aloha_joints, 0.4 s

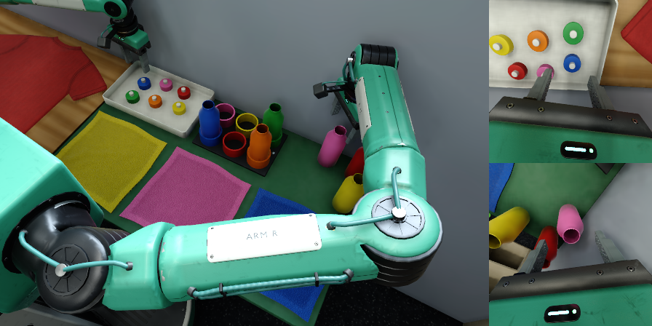R joints 110 54 -116 84 -78 79 -115, 655 -411 175, 6 2 -100, 62 79 5, 79. L joints 86 45 -91 106 87 -87 61, 562 206 107, 0 0 -100, 1 100 0, 60. Torso joints 592. Base. Camera 76 -476 841, 44 26 -86, 56 -83 4
[1.509, 0.791, -1.588, 1.854, 1.511, -1.521, 1.058, 0.55, 1.921, 0.944, -2.020, 1.474, -1.359, 1.375, -2.006, 0.72, 0.592, 0.000, 0.000, 0.000]

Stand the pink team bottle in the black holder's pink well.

[1.506, 0.785, -1.590, 1.840, 1.512, -1.520, 1.050, 0.55, 1.825, 0.882, -2.050, 1.382, -1.328, 1.350, -2.011, 0.72, 0.592, 0.000, 0.000, -0.001]
